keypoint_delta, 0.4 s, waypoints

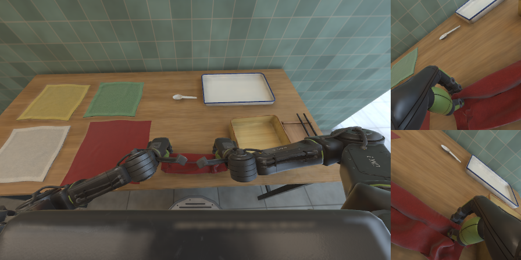R 88 551 231, -8 100 3, -3 -3 100, 7, tips 16 32 125, 24 53 126, 8 54 126, -10 42 56, -22 42 51. L -111 552 233, 9 100 3, 3 3 -100, 4, tips 15 -33 125, 26 -53 126, 7 -51 125, -10 -42 56, -22 -42 51. Base. Head 0 57. Camera 577, 0 84 54, 100 0 0

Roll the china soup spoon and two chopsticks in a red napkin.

R500481508500501506500501493t502528489i497487495m497488494r499500500l501500501 L500482508500499505500499496t501481494i496511496m499507496r500499499l501500500
